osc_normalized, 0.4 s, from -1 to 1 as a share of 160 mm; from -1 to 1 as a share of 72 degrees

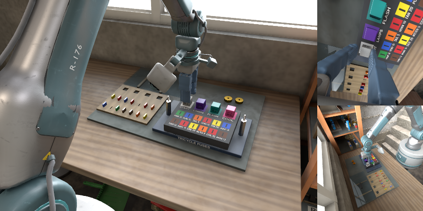R 603 -21 83, -1 0 -100, -100 1 1, 32. Base. Camera -29 -254 559, 71 37 -60, 44 -90 -4

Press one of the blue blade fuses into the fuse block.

[-0.039, 0.548, 0.087, 0.001, 0.050, 0.000, 0.48, 0.000, 0.000, 0.000]
